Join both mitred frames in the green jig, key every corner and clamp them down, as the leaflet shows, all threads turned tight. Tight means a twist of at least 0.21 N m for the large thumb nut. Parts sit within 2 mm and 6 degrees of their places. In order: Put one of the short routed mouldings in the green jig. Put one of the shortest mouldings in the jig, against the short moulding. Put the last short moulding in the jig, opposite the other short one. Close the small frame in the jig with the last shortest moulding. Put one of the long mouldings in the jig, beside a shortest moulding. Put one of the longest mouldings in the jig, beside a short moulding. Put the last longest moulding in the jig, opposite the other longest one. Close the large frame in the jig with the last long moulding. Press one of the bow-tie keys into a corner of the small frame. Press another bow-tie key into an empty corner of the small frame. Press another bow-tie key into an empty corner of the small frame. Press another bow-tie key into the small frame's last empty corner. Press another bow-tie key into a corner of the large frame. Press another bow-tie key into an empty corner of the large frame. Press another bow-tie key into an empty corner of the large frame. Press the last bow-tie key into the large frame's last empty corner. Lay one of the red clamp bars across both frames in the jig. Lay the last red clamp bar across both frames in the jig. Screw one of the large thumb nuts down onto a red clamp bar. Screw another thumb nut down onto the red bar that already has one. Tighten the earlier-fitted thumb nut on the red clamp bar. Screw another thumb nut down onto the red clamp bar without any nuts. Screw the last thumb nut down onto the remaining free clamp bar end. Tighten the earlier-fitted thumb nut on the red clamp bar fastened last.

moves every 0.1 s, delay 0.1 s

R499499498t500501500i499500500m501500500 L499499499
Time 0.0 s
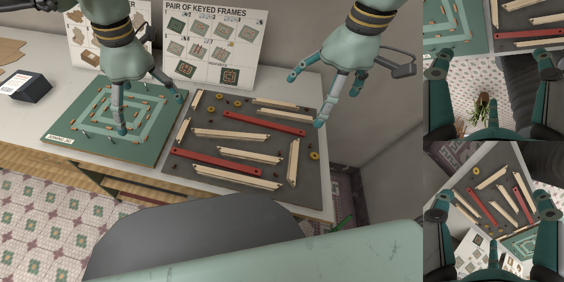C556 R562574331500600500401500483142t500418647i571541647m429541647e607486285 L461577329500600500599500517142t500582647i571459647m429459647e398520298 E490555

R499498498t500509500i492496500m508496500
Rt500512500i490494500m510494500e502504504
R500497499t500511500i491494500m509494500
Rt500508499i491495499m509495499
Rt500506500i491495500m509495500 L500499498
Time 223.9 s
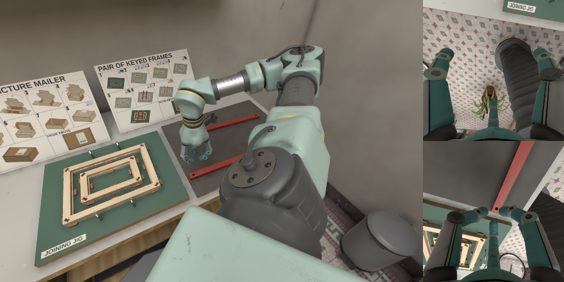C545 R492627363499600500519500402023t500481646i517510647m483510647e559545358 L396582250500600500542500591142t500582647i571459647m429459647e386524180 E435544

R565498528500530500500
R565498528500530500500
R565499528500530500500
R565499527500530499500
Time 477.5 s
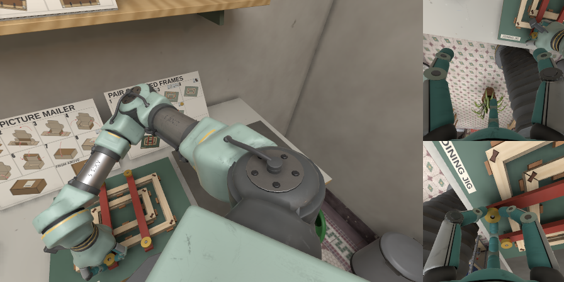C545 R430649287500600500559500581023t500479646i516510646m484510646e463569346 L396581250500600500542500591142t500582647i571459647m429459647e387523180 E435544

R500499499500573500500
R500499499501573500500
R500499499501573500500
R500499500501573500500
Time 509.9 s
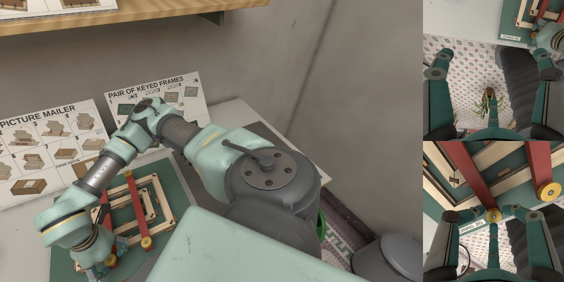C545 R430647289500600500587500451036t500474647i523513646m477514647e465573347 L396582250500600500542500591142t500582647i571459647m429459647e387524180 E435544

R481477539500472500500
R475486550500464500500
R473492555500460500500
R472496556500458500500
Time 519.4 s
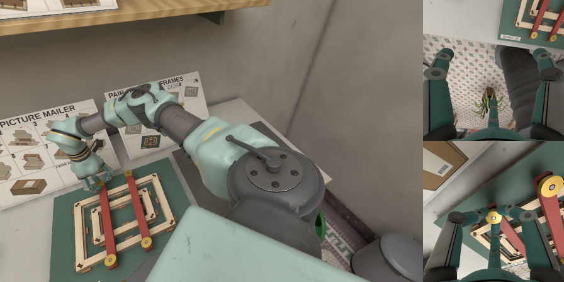C545 R399651349500600500581500441021t500482646i518504645m485513646e465566348 L396582250500600500542500591142t500582647i571459647m429459647e387523180 E435544

R502497500500516500500t501529481i459496472
R501497500500515500500
R501497499500510500500t501529482m529466470
hold
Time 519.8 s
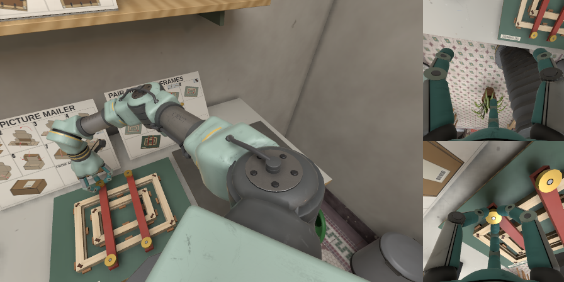C545 R399651350500600499572500431021t500483645i517506645m484513646e465566348 L396582250500600500542500591142t500582647i571459647m429459647e387523180 E435544

Rt501528482i459496472
hold
Rt501528482i459497473m529465469
hold
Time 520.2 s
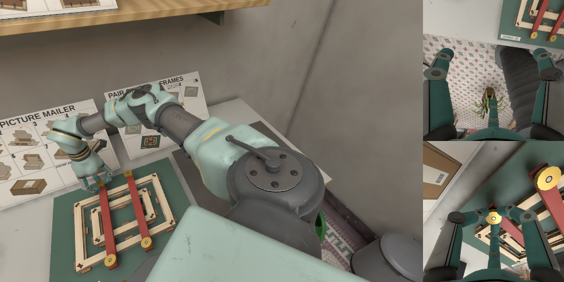C545 R399651350500600499571499430021t500483645i517506645m484513646e465566348 L396582250500600500542500591142t500582647i571459647m429459647e387523180 E435544

hold
R501496498
Rt501528482i460497473m529465469
hold
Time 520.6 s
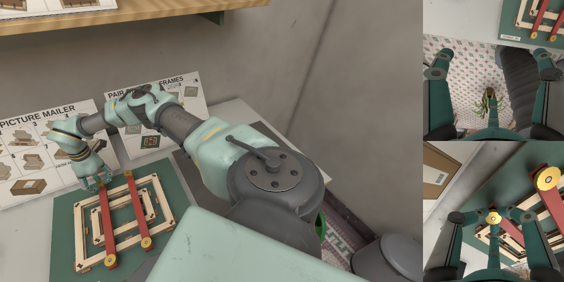C545 R399651350500600499572499430021t500483646i516508645m483512646e465566348 L396582250500600500542500591142t500582647i571459647m429459647e387523180 E435544

hold
Rt501531480i489484491m529467467
Rt500523486i504483502m526501485
Rt500517490i506486503m526504488
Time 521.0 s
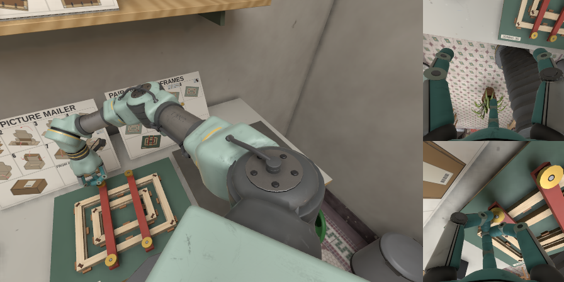C545 R398650350499600500571500429012t500493640i484506628m490486636e466566348 L397582250500600500542500591142t500582647i571459647m429459647e388523180 E435544

Rt500488506i523501517m498519511
Ri517501514m500517509
Rt500489504m503515507
R505502498i505500505m506509503
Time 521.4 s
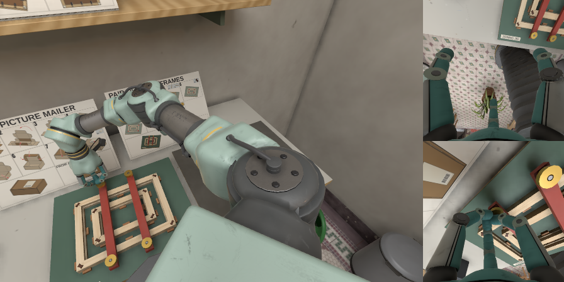C545 R398649350499600500571501429005t500484646i499502642m487495644e465565349 L397582250500600500542500591142t500582647i571459647m429459647e387523180 E435544

R505499498t500451503i504500504m508509502
R506495498t500444500m509508501
R508491497t500499501i495495496m516503493
R509491497t500565482i482488483m529496480
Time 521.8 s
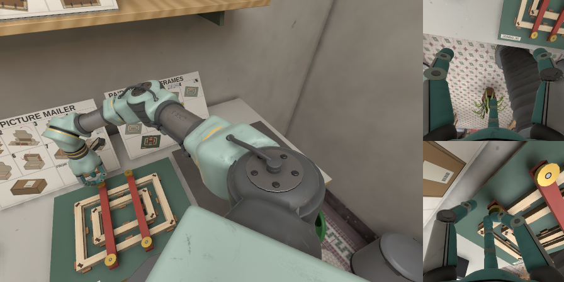C545 R398648350499600500570500429036t500437650i501502645m488494647e466564349 L396582250500600500542500591142t500582647i571459647m429459647e387524180 E435544

Rt500579472i471483468m540490464
Rt500549473i472484470m535491469
Rt500528482i477483475m529494476
Rt500502501i509499505m501510505
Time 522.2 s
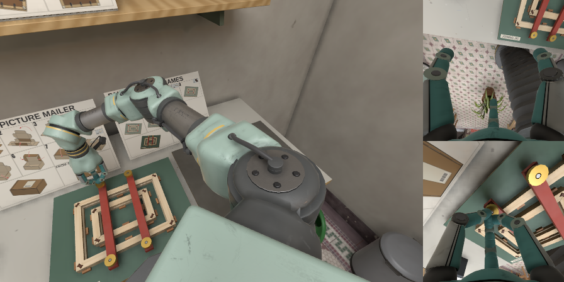C545 R399646349500600500570500429002t500488646i496504642m495493642e466563350 L396582250500600500542500591142t500582647i571459647m429459647e386523180 E435544

R500499499t500501501i510499505m500510505
Rt500500501i511500504m497510505
R500497499t500491499i517506500m486513502
R498495499t500485499i519509499m482515500
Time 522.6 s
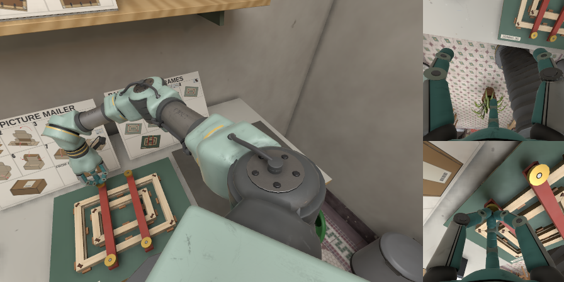C545 R399646349500600499571499429004t500487647i507505647m492502647e467563350 L396582250500600500542500591142t500582647i571459647m429459647e387524180 E435544

R497494499501500500500i516508500m485511500 L502498498
Rt500493500m492507500
Rt500498500m497502500
Ri501500500
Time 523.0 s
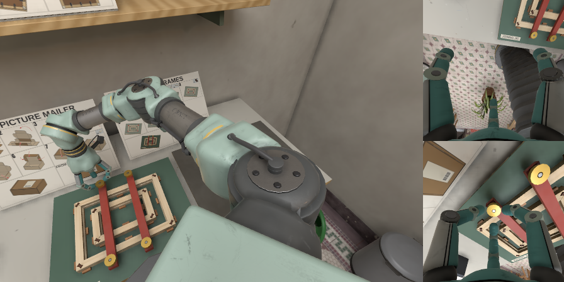C545 R398645349500600500571500429039t500472647i524514647m477514646e465563349 L396582250500600500542500591142t500582647i571459647m429459647e387523180 E435544

hold
Rt500501500i499500500m500499500
Ri499500500m501499500
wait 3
R501499499
R502500499
hold
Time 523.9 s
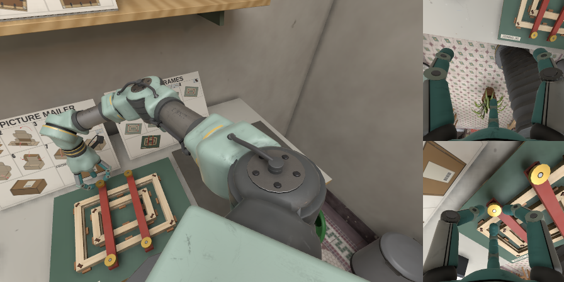C545 R398645349500600500570500429037t500473646i523514647m477513646e465563349 L396582250500600500542500591142t500582647i571459647m429459647e387523180 E435544

hold
hold
R502505499
R502510499
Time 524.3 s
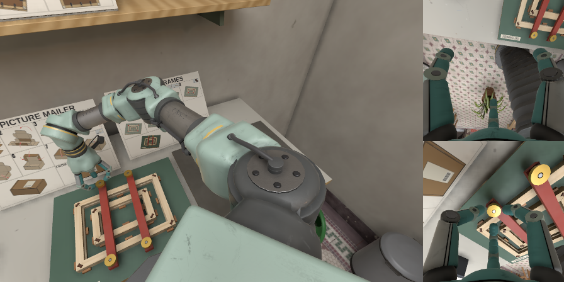C545 R398646349500600500570500429037t500473646i523514647m477513646e465563349 L396582250500600500542500591142t500582647i571459647m429459647e387523180 E435544

R502513499
R501511499
R501507499
R501503498
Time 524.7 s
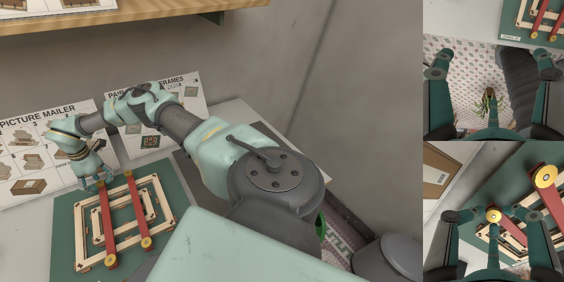C545 R399650349500600500571500429037t500473646i523514647m477513646e465566348 L396582250500600500542500591142t500582647i571459647m429459647e387523180 E435544

hold
hold
hold
R501499499500501500500t500504500i496498500m503498500
R500498498t500505500i495497500
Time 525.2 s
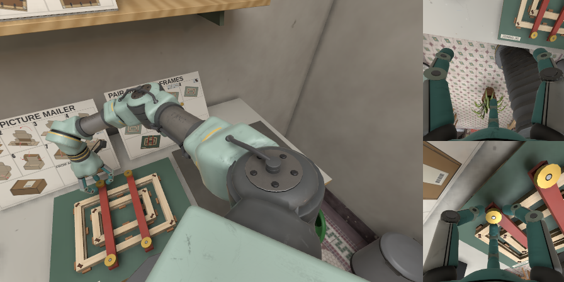C545 R398651349500600500571500429037t500474646i523514647m477513646e465566348 L396582250500600500542500591142t500582647i571459647m429459647e387523180 E435544

R500498498500502500500m504498500
R501498498500502500500t500505500i495497500m504498500
R501498499500502500500t500505500i499499499m504498500
R501498499500505500500t500505500i499500499m504498500
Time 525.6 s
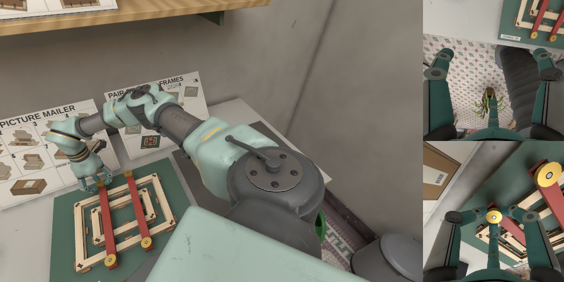C545 R398651349500600500569500428027t500480647i519511647m481511646e465566348 L396582250500600500542500591142t500582647i571459647m429459647e387523180 E435544

R501499499500519500500t500505498i491495496m507496497
R502499499500533500500t500515492i477486487m520488488
R502499499500531500500t500521487i470483480m527483481
Ri470485481m525484483
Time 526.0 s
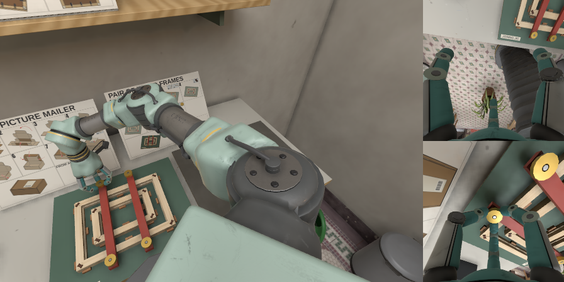C545 R398651349500600500550500413022t500482646i519509646m485510646e465567348 L396582250500600500542500591142t500582647i571459647m429459647e387523180 E435544

Rt500523486i465486477m525482481
Rt500525484i461485473m526480478
Rt500528482i458484469m529478474
hold
R502497499500507500500
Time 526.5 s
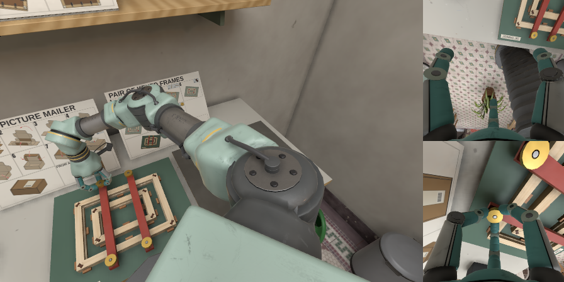C545 R398651349500600500542500409021t500483645i520507646m487511645e465567348 L397582250500600500542500591142t500582647i571459647m429459647e387523180 E435544

R501497499501519500500i459485471
R501497499501524500500
Rt501527483i457487470m527477476
R502497499500509501500
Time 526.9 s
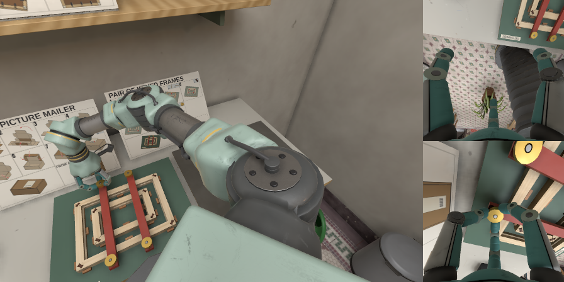C545 R398651349501600500525500403021t500483645i523505646m489512644e465568347 L397582250500600500542500591142t500582647i571459647m429459647e387523180 E435544

Rt501527483i455490470m524475477
Rt501527482i454491469
Rt501527483m525474476
Rt501521488i462490477m523482482
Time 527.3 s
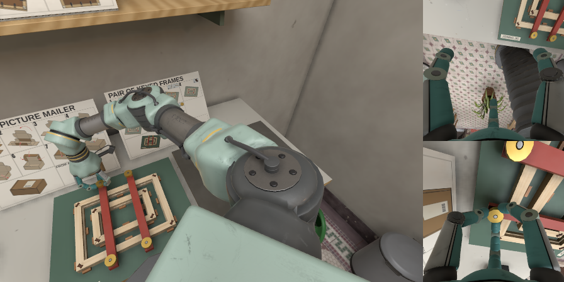C545 R398651349500600500520500402021t500483645i521505646m487512645e465568348 L396582250500600500542500591142t500582647i571459647m429459647e387523180 E435544

Rt500507497i488497495m509491495
Rt500499500i504500500m502499499
R499498497500500500500t500497500i505501500m501500499
R500498498t500497500i504502500m499501499
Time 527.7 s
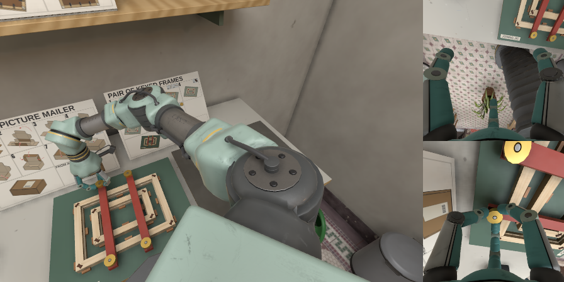C545 R398651349500600500520500402025t500481645i522505646m486514646e465568348 L396582250500600500542500591142t500582647i571459647m429459647e387523180 E435544

Rt500496500i504502500m498501500
Rt500487501i508509500m487504501
Rt500483501i509512500m483505502
Rt500487501i507510500
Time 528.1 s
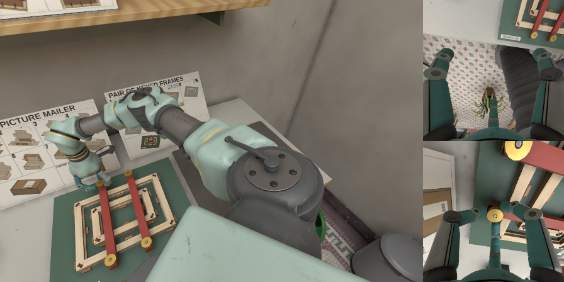C545 R398651349500600500520500402040t500472646i529510646m480516646e465568348 L396582250500600500542500591142t500582647i571459647m429459647e387523180 E435544

Ri503506500m491503500
Rm496501500
hold
R502497498500499500500
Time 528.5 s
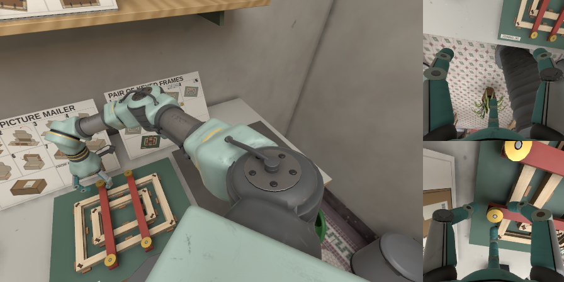C545 R398651349500600500520500402059t500462647i533518647m468519646e465568348 L396582250500600500542500591142t500582647i571459647m429459647e387523180 E435544

R505488496500494500500
R509475494500487500500
R513459492500478500500
R518448490500471500500
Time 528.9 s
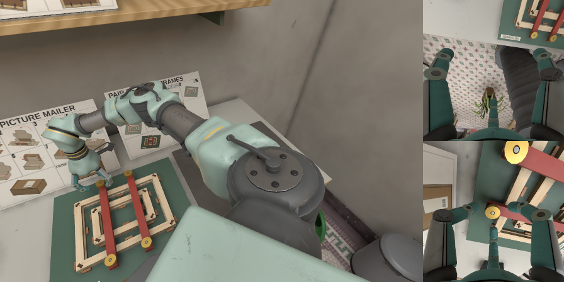C545 R400644348500600500532500405059t500462647i533519647m468519646e468563351 L396582250500600500542500591142t500582647i571459647m429459647e387523180 E435544

R520440488500467500500
R521438487500465500500
R521439487500466499500
R519443487500468499500
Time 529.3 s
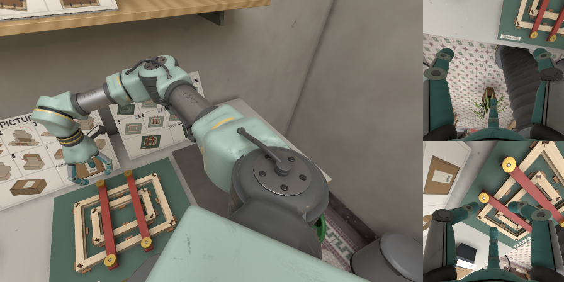C545 R406624344499600500566501425059t500462647i533519647m468519646e475550356 L396582250500600500542500591142t500582647i571459647m429459647e387523180 E435544

R515454490500474499500
R511467492500481499500
R507481495500489499500
R504489497
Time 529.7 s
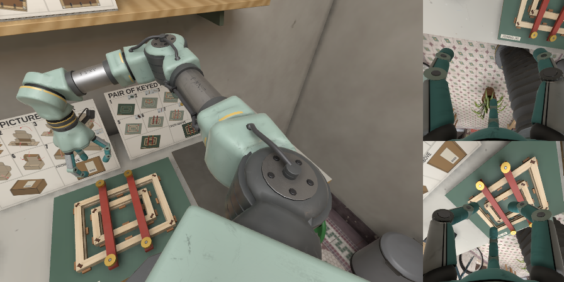C545 R410612342500600500583500445059t500462647i533519647m468519646e478541358 L396582250500600500542500591142t500582647i571459647m429459647e387524180 E435544

hold
hold
hold
hold
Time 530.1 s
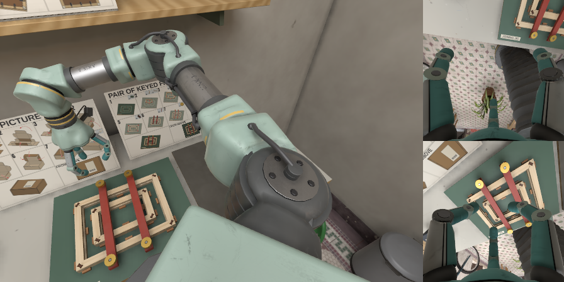C545 R410611342500600500584500446059t500462647i533519647m468519646e479540358 L396582250500600500542500591142t500582647i571459647m429459647e387523180 E435544

hold
hold
hold
hold
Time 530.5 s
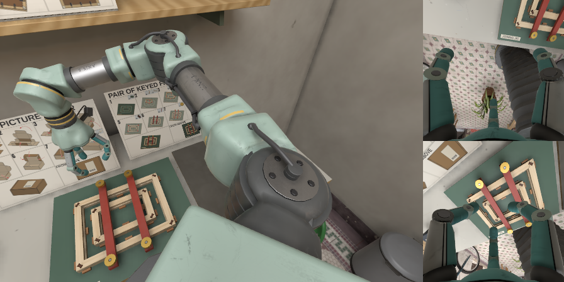C545 R410611342500600500584500446059t500462647i533519647m468519646e478540358 L396582250500600500542500591142t500582647i571459647m429459647e387523180 E435544

hold
hold
hold
hold
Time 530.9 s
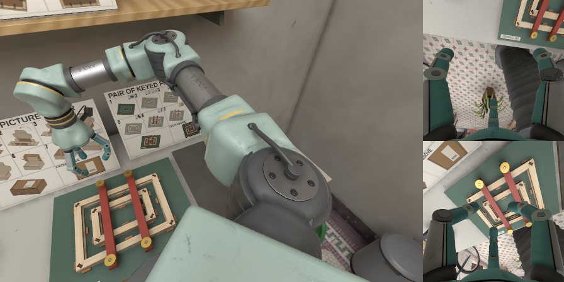C545 R410611342500600500584500446059t500462647i533519647m468519646e478540358 L396582250500600500542500591142t500582647i571459647m429459647e387523180 E435544

done
